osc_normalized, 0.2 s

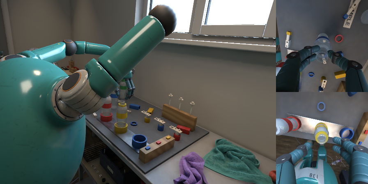R 372 -98 230, 0 -2 -100, 0 -100 2, 51, tips 0 -34 145, 12 33 147, -12 33 146. L 589 155 181, -3 1 -100, 99 -12 -3, 19, tips 0 21 145, 12 -13 146, -12 -18 146. Base. Camera -256 -602 510, 80 52 -31, 57 -82 8

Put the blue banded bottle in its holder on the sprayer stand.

[0.003, -0.006, 0.000, 0.000, 0.000, 0.000, 0.18, 0.000, 0.000, 0.000, 0.000, 0.000, 0.000, 0.000, 0.000, 0.000, 0.000, 0.000, 0.006, 0.000, 0.000, 0.000, 0.94, 0.000, -0.006, -0.006, 0.000, 0.000, 0.000, 0.000, 0.000, 0.000, 0.000, 0.000, 0.000]
